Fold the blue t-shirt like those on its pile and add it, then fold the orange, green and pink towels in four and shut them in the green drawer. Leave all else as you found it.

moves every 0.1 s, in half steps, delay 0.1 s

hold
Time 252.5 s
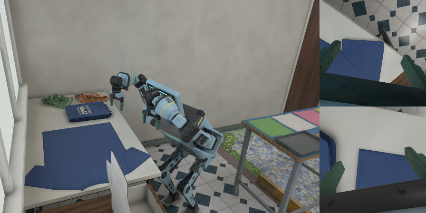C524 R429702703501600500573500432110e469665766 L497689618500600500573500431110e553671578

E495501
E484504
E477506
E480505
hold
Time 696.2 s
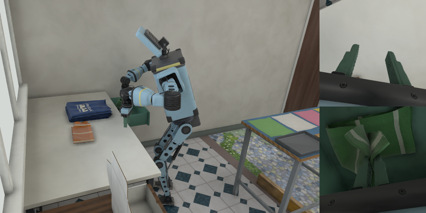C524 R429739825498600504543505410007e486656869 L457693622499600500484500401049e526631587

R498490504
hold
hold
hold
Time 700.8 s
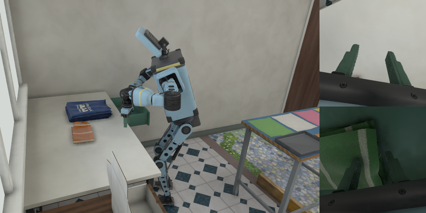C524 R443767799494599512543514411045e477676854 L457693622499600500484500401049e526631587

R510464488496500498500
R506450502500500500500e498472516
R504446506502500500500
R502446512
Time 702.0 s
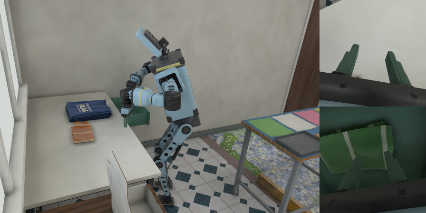C524 R445740806496600508543509410042e484661866 L457693622499600500484500401049e526631587

R492460536
R494468530
R496478520
R498488510
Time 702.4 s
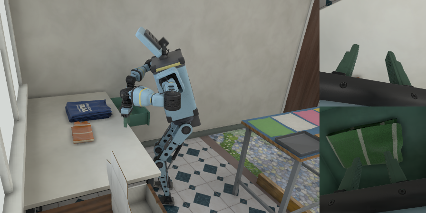C524 R443732814496600508543509410042e488655870 L457693622499600500484500401049e526631587

hold
hold
hold
R500484498498502500500 L500500506
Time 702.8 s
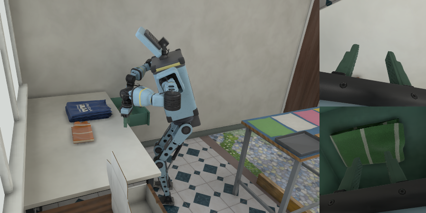C524 R443730815496600508543509410042e489654870 L457693622499600500484500401049e526631587

R502462494498506500500 L498500514
R500440486496508498500e496476504 L496500524
R496428476494512498500 L494500532
R490422468492514498500 L490500538
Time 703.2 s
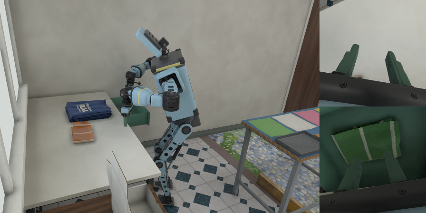C524 R443721813497600506539507408042e489651871 L456693626499600500484500401049e524632586

R484426460492514498500 L488500540
R478432452494514498500 L486502544
R472440446494514498504 L482502546
R466450440494518498500 L478500546
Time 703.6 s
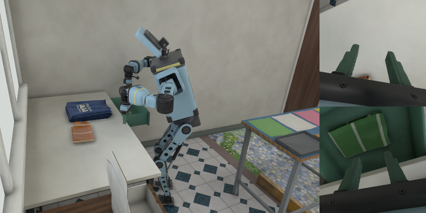C524 R439705804499600502529502404042e483648869 L454693635500600500484500401049e516637587

R460460436498520498504 L476500544
R456468434500518498500e430494448 L478500538e452514510
R454474434500516500504 L478502534
R452478432500514500500 L478500534
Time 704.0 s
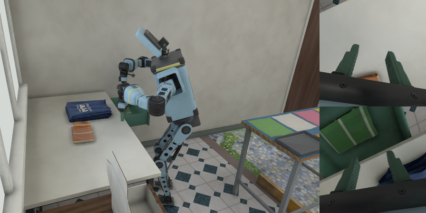C524 R430697790500600500516500401054e469648860 L449693644500600499484499401049e504641589

R452484432500514500503 L480502534
R450486432498514502500 L478500530
R452490436498512502500 L478500528
R460494446500510500500 L482500524
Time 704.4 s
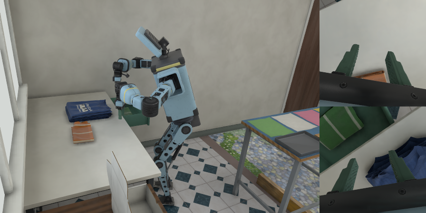C524 R420694776500600500505500400057e457648846 L444693651500600499483499401049e495645592

R470498462500506500500 L488500516
R484500480 L494500508
hold
hold
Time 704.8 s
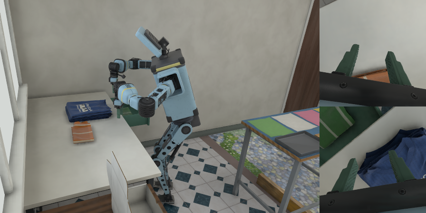C524 R415693769500600500501500400057e451648837 L442693654500600499483499401049e490646594

hold
R500500500500502500500
B501502503
R500500500500500500500 B502506507
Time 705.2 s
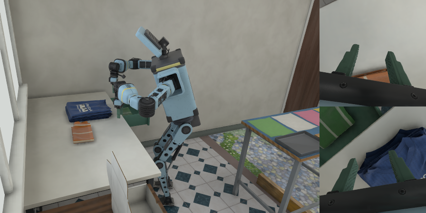C524 R415693769500600500501500400057e451648837 L442693654500600499483499401049e490646594

R500500498 B504512512
L500502498502500500500 B506517516
B508521520
B510525524
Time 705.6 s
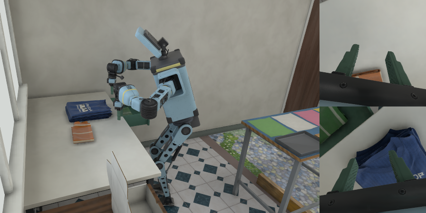C524 R412693758500600500505500400057e446648830 L443693645500600500487500401049e493646588

B511528528
B511531531
B512534534
B513536536
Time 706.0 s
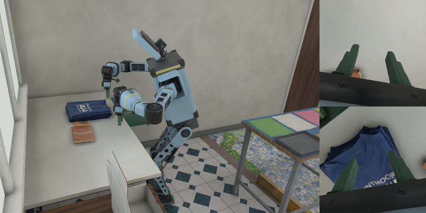C524 R405693735500600500514500401057e434648810 L447693625500600500496500400049e501646573

B513537537
B513538537
B514538538
B514538537
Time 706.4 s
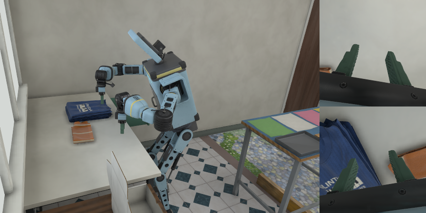C524 R401693704500600500524500403057e421648783 L454693600500600500507500400049e514646554

B513537536
B512534534
B511532532
B510529529
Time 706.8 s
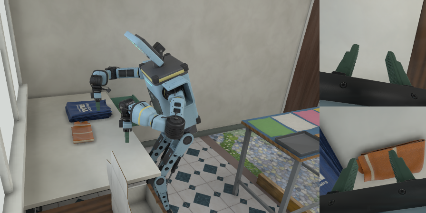C524 R399693674500600500535500406057e411648754 L463693576500600500518500402049e528646537

B509525525
B508521521
B507517517
B505513513
